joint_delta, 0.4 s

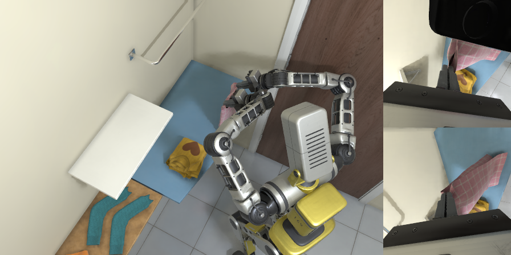R joints 116 40 -93 103 84 -57 -46, 542 -67 308, 65 41 -64, -59 -26 -76, 2. L joints 128 7 -103 94 80 -98 15, 497 36 300, 68 36 -64, -59 -26 -76, 2. Torso joints 327. Base. Camera -145 624 1554, 43 -27 -86, -53 -85 0

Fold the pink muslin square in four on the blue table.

R473447479422488538478498 L476513463468468547470498 T498 B500500500
